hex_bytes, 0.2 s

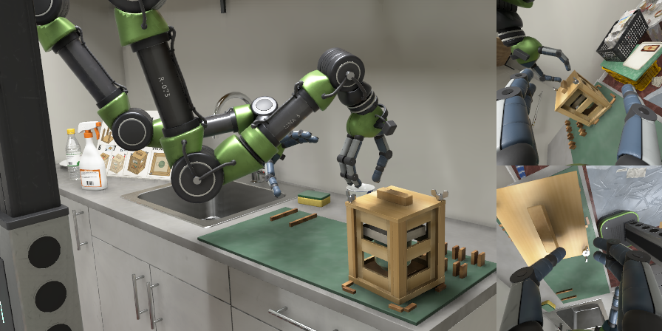R 228 300 1108, -4 100 -1, -88 -4 -48, 41, tips 0 -29 146, 12 29 147, -12 29 147. L 88 295 1235, 42 14 -90, -56 82 -14, 126, tips 0 75 145, 12 -74 147, -12 -74 147. Base. Camera 559, -1 23 97, 100 5 0

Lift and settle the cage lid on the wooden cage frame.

8B36BA83F8367EE75BAA08007F2803800800800800800800800800800800800800000800800800800800800800800800800800800
